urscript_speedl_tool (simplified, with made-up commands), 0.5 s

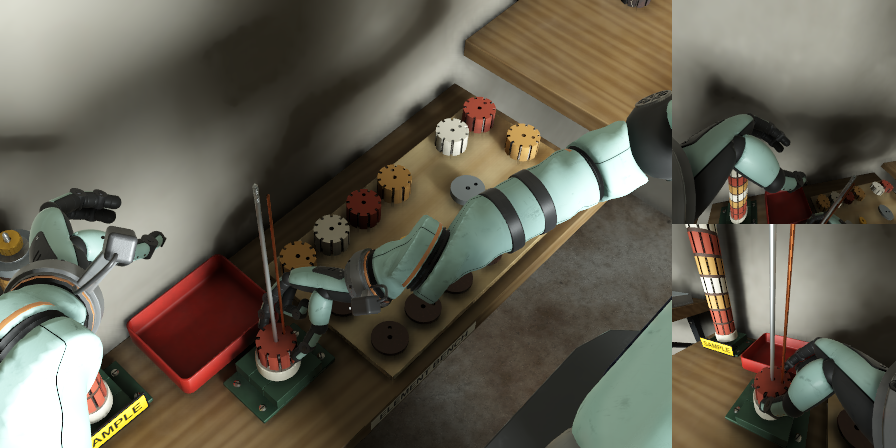R -76 878 527, -48 75 -45, -70 -2 72, 29, tips 13 10 105, 12 67 106, 5 38 53. L -175 568 446, 51 57 64, 78 1 -63, 40, tips 13 -13 104, 18 -65 105, 4 -66 105. Base. Camera 949, -1 79 62, 100 2 0

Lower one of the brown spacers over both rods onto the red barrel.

right: speedl(in_tool([-0.124, -0.047, -0.124, -0.15, -0.03, 0.19]), a=5)
right: rq_move(145)
right: set_thumb([0.000, -0.007, 0.000])
right: set_index([0.000, 0.009, 0.000])
right: set_middle([0.000, 0.000, 0.013])
left: speedl(in_tool([0.000, 0.000, 0.000, 0.00, 0.00, 0.00]), a=5)
left: rq_move(128)
left: set_thumb([0.000, 0.000, 0.000])
left: set_index([0.000, 0.000, 0.000])
left: set_middle([0.000, 0.000, 0.000])
set_base([0.000, 0.000, 0.000])
